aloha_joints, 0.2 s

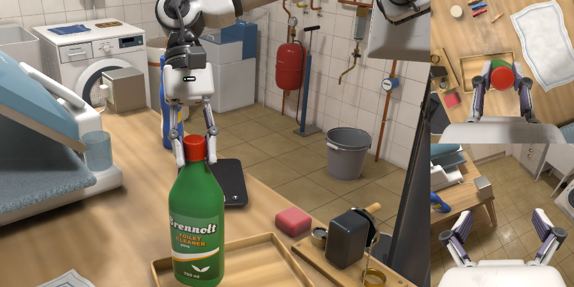R joints 162 16 125 132 -25 15, 606 -225 448, 80 38 -46, 44 -90 2, 96. L joints 152 69 65 -95 -79 -76, 368 859 285, -28 49 -82, 87 49 0, 34. Torso joints 788. Camera 159 1383 589, 29 -85 -45, -95 -32 0
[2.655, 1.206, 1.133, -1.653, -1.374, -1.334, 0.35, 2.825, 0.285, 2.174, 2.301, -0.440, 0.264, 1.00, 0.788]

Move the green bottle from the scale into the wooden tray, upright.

[2.633, 1.203, 1.115, -1.645, -1.358, -1.327, 0.29, 2.826, 0.287, 2.175, 2.301, -0.440, 0.262, 1.00, 0.788]
